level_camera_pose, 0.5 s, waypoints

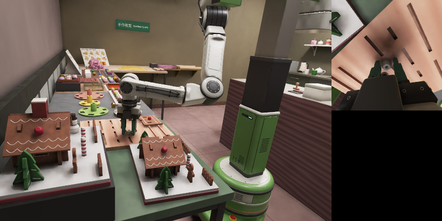R -139 389 851, 0 100 0, -100 0 8, 35. Base. Camera 404, 2 31 95, 100 -7 0
R465597463500600500400500508035 B500500500

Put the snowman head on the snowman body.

R465597463500600500400500508022
